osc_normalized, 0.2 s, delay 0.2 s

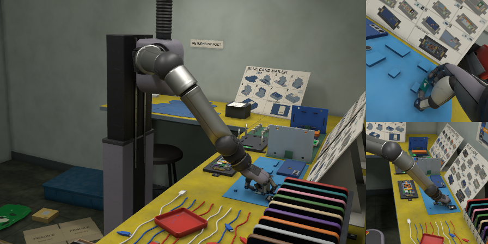R 561 -277 6, 0 35 -94, 100 -2 -1, 24, tips 13 14 91, 13 65 91, 6 37 63, -8 34 55. Base. Camera 831 -1435 515, -42 88 -24, 90 44 4

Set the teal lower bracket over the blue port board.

[0.000, 0.000, 0.000, 0.000, 0.000, 0.000, 0.52, 0.001, 0.023, 0.001, 0.000, -0.027, 0.000, 0.000, 0.000, 0.000, 0.000, 0.000, 0.000, 0.000, 0.000, 0.000]
